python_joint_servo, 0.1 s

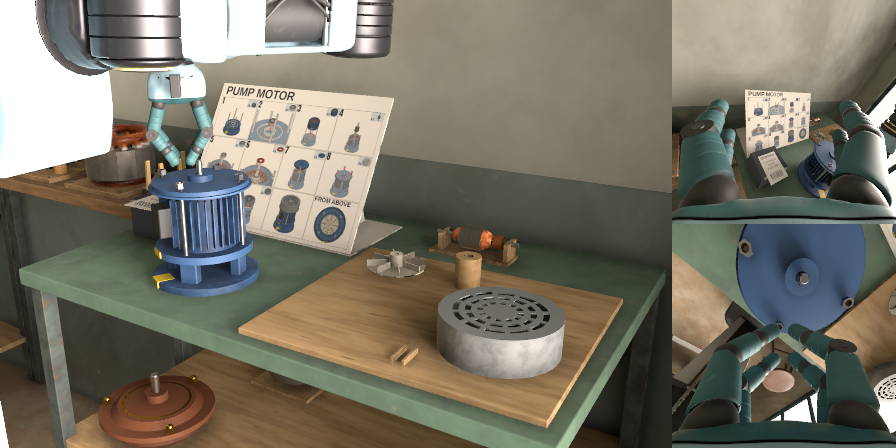R joints 87 24 -86 119 -92 94 -37, 336 -15 227, 1 0 -100, 67 -74 1, 8, tips 19 -12 131, 19 12 131, -19 12 132, -19 -12 131. L joints -1 22 55 127 -81 85 -108, 412 367 404, 80 -60 -7, -55 -77 31, 112, tips 19 66 131, 19 -66 131, -19 -66 131, -19 66 131. Torso joints 773. Base. Camera -441 -784 472, 80 51 -32, 54 -84 -1
right.servo_j([1.519, 0.415, -1.504, 2.081, -1.599, 1.634, -0.648])
right.gripper.move(0.008)
right.move_thumb(0.019, -0.012, 0.131)
right.move_index(0.019, 0.012, 0.131)
right.move_middle(-0.019, 0.012, 0.132)
right.move_ring(-0.019, -0.012, 0.131)
left.servo_j([-0.020, 0.379, 0.964, 2.218, -1.419, 1.482, -1.888])
left.gripper.move(0.112)
left.move_thumb(0.019, 0.066, 0.131)
left.move_index(0.019, -0.066, 0.131)
left.move_middle(-0.019, -0.066, 0.131)
left.move_ring(-0.019, 0.066, 0.131)
torso.move(0.773)
base.move(0.000, 0.000, 0.000)

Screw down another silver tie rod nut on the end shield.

right.servo_j([1.512, 0.448, -1.512, 2.105, -1.600, 1.628, -1.298])
right.move_middle(-0.019, 0.012, 0.131)
right.move_ring(-0.019, -0.011, 0.131)
left.servo_j([-0.021, 0.379, 0.964, 2.218, -1.420, 1.482, -1.888])
